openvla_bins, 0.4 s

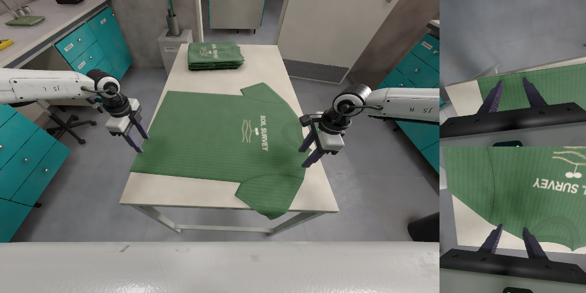R 315 39 591, 0 58 82, 10 -81 57, 56. L -305 -15 628, 0 58 82, 10 -81 57, 56. Base. Head 0 55. Camera 1343, 0 -58 -82

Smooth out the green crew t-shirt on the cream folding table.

126 133 136 128 128 128 112 128 137 142 130 128 128 111 128 128 128 128 128
